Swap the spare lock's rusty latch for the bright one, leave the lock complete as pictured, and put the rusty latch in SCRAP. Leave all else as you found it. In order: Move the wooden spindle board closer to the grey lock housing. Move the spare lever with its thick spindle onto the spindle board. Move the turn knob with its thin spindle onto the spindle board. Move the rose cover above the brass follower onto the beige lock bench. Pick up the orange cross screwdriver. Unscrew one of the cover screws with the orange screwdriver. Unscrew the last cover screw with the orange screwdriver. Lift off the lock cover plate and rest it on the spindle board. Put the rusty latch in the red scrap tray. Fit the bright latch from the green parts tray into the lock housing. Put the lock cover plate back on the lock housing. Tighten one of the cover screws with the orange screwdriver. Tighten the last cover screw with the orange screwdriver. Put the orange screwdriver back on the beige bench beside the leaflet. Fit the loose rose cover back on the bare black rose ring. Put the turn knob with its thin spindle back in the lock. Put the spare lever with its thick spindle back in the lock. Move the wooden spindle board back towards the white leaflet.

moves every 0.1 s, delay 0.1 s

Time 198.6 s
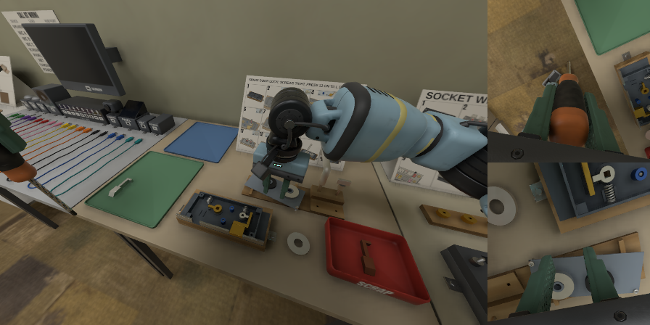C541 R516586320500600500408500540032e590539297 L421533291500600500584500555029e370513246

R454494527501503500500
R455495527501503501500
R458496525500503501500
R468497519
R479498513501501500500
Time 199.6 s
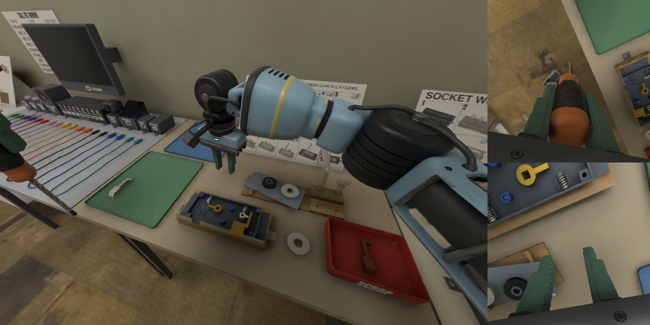C541 R485582337501600501411500545032e553536300 L421533291500600500584500555029e370513246

B501503501
B502507503
R499500500 B503512505
B504516506
B506521508
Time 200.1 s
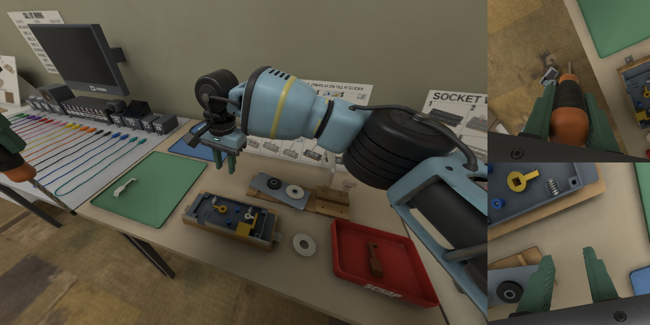C541 R485582337500600501411500545032e555536300 L421533291499600500584500555029e370513246

B507525510
B508528511
B508531512
B509534514
B509535514
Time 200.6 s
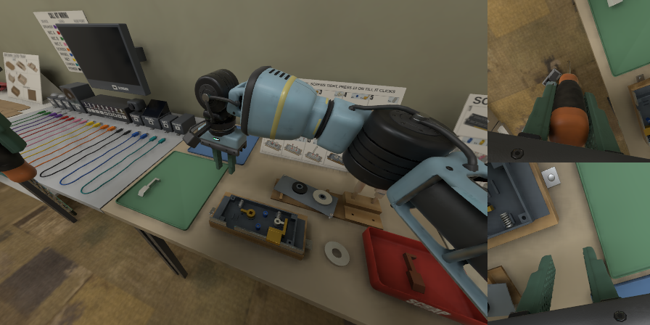C541 R485582337500600501411500545032e553536300 L421533291500600500584500555029e369513246

B509537515
B510538515
B510537515
B510536514
B509535514
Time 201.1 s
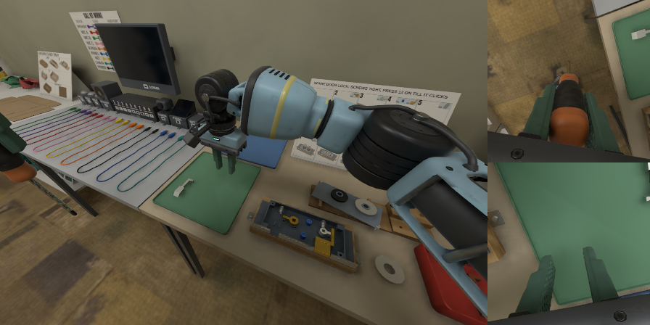C541 R485582337501600501411500545032e556536300 L421533291500600500584500555029e372513246

B509533513
B508531512
B507528511
B506524510
B505519508
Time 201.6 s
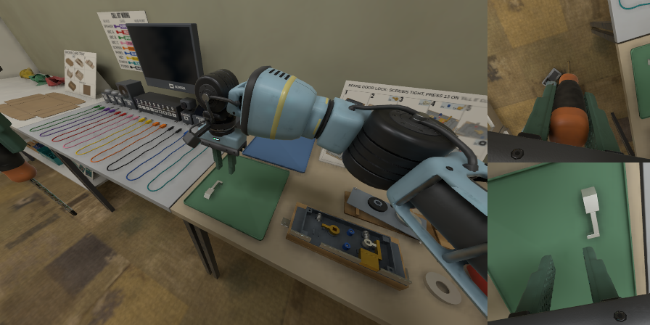C541 R485582337501600501411500545032e556536300 L421533291500600500584500555029e371513246

B504515506
B503511504
B502506503
hold
hold
